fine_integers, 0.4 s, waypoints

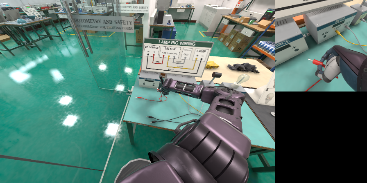R 433 -483 884, 55 25 -80, -16 -91 -39, 1, tips 15 29 90, 15 48 92, 5 38 53, -9 36 47, -18 35 43. Base. Camera 115 -49 1439, 56 -39 -74, -57 -82 0
43282,-48330,88420,-26677,3804,-7620,149,1490,2852,8998,1538,4759,9159,548,3763,5289,-850,3608,4709,-1819,3461,4269,0,0,0

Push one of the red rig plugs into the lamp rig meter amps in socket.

40350,-54659,86574,-24441,9575,-8424,0,1790,4928,7602,2041,2843,7655,548,3766,5282,-860,3630,4699,-1782,3449,4324,-4,-8,0
